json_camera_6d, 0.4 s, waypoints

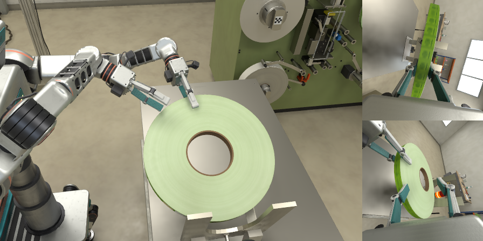R -66 -57 1050, 85 50 15, 27 -17 -95, 88. L 44 -55 1148, 38 86 -33, 10 -39 -92, 30. Camera 2045, 2 -72 -69
{"right": {"position": [-0.066, -0.057, 1.050], "rotation": [0.447, -0.848, 0.284, 0.272, -0.173, -0.946], "gripper": 0.088}, "left": {"position": [0.044, -0.055, 1.148], "rotation": [0.920, -0.317, 0.231, 0.095, -0.391, -0.916], "gripper": 0.030}}

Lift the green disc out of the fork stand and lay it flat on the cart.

{"right": {"position": [-0.003, 0.007, 0.990], "rotation": [0.498, -0.821, 0.279, 0.468, -0.017, -0.883], "gripper": 0.088}, "left": {"position": [0.041, -0.060, 1.146], "rotation": [0.920, -0.318, 0.231, 0.091, -0.401, -0.912], "gripper": 0.000}}
